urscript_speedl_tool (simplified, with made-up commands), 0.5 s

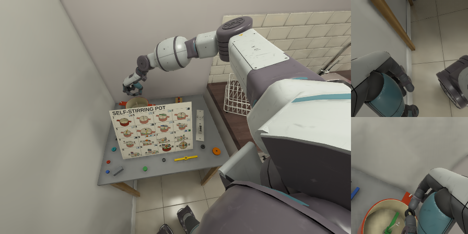R -284 557 646, -3 100 0, -100 -3 3, 5, tips 24 39 133, 27 73 135, 9 56 79. L -201 972 -176, 27 89 -36, 53 -45 -72, 30, tips 21 -33 153, 30 -83 154, 6 -83 155. Base. Head -36 51. Camera 1533, 0 78 63, 100 0 0

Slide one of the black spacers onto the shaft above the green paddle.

right: speedl(in_tool([-0.015, 0.009, 0.095, 0.00, 0.00, 0.00]), a=5)
right: rq_move(255)
right: set_thumb([0.000, 0.000, 0.000])
right: set_index([0.000, 0.000, 0.000])
right: set_middle([0.000, 0.000, 0.000])
left: speedl(in_tool([0.000, 0.000, 0.000, 0.00, 0.00, 0.00]), a=5)
left: rq_move(191)
left: set_thumb([0.000, 0.000, 0.000])
left: set_index([0.000, 0.000, 0.000])
left: set_middle([0.000, 0.000, 0.000])
set_base([0.000, 0.000, 0.000])
set_head([0.00, 0.00])
